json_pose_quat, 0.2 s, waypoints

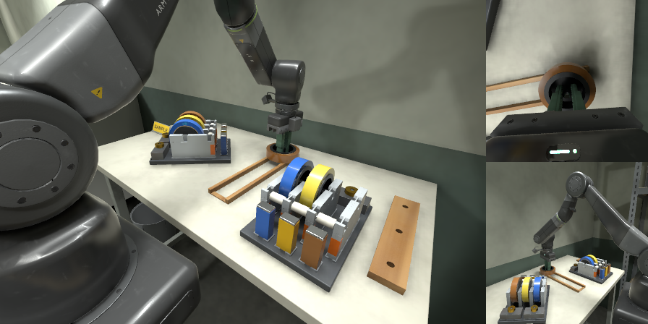R 637 -47 33, 0 0 -100, 96 -27 0, 16. Base. Camera 21 -290 331, 75 47 -46, 54 -84 1
{"arm": {"position": [0.637, -0.047, 0.033], "rotation": [0.001, 0.797, 0.604, 0.000], "gripper": 0.016}, "base": [0.000, 0.000, 0.000]}

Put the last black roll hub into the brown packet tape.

{"arm": {"position": [0.637, -0.047, 0.023], "gripper": 0.000}}
